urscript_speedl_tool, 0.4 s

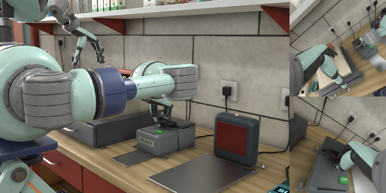R 66 347 1171, 6 100 5, 89 -8 44, 0, tips 15 40 123, 16 55 125, 7 45 64, -10 43 57. L -213 102 1199, 0 100 0, -75 0 -66, 96, tips 15 12 123, 21 -106 124, 4 -106 125, -13 -107 122. Camera 448, 0 20 98, 100 0 0

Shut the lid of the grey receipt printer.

speedl(in_tool([0.000, 0.000, 0.000, 0.00, 0.00, 0.00]), a=5) # right
rq_move(215) # right
set_thumb([-0.002, -0.047, 0.004]) # right
set_index([-0.004, 0.053, 0.005]) # right
set_middle([0.000, -0.003, 0.016]) # right
set_ring([0.000, -0.005, 0.017]) # right
speedl(in_tool([0.000, 0.000, 0.000, 0.00, 0.00, 0.00]), a=5) # left
rq_move(0) # left
set_thumb([0.000, 0.000, 0.000]) # left
set_index([0.000, 0.000, 0.000]) # left
set_middle([0.000, 0.000, 0.000]) # left
set_ring([0.000, 0.000, 0.000]) # left
